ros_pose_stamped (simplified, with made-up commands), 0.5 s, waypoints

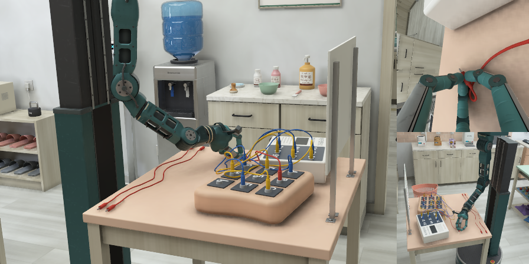R 328 255 18, 41 65 -64, -34 -54 -77, 5, tips 0 -7 148, 11 6 151, -11 6 151. Base. Camera 911 -1449 552, -39 89 -24, 92 39 -4
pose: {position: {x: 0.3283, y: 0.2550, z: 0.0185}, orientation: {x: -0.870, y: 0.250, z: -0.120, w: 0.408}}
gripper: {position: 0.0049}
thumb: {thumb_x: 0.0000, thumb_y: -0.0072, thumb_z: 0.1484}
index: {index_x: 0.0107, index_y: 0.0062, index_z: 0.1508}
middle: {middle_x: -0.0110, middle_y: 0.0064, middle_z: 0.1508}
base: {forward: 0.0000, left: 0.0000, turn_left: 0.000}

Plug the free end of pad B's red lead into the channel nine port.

pose: {position: {x: 0.3285, y: 0.2549, z: 0.0444}, orientation: {x: -0.869, y: 0.250, z: -0.120, w: 0.410}}
gripper: {position: 0.0000}
thumb: {thumb_x: 0.0000, thumb_y: -0.0064, thumb_z: 0.1484}
index: {index_x: 0.0012, index_y: 0.0007, index_z: 0.1455}
middle: {middle_x: -0.0008, middle_y: 0.0002, middle_z: 0.1454}
